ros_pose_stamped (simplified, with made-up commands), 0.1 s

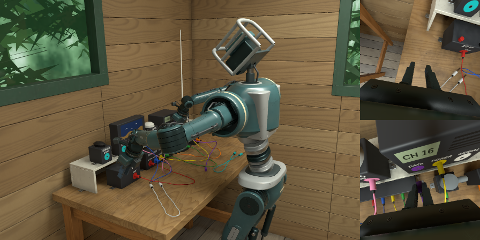R 605 -232 984, 50 0 -87, 0 -100 0, 12. L 437 401 977, 50 0 -87, 1 -100 1, 27. Base. Camera -493 1345 1559, 53 -80 -26, -84 -55 -3
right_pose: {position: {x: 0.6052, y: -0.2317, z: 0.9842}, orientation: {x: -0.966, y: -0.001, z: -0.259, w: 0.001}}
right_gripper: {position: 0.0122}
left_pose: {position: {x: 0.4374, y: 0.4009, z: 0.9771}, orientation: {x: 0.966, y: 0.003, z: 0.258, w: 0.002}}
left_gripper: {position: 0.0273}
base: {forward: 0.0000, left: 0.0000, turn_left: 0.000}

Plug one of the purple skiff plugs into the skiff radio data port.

right_pose: {position: {x: 0.6081, y: -0.2303, z: 0.9852}, orientation: {x: -0.965, y: -0.002, z: -0.261, w: 0.002}}
right_gripper: {position: 0.0002}
left_pose: {position: {x: 0.4372, y: 0.4009, z: 0.9772}, orientation: {x: 0.966, y: 0.003, z: 0.259, w: 0.002}}
base: {forward: 0.0002, left: 0.0000, turn_left: 0.000}
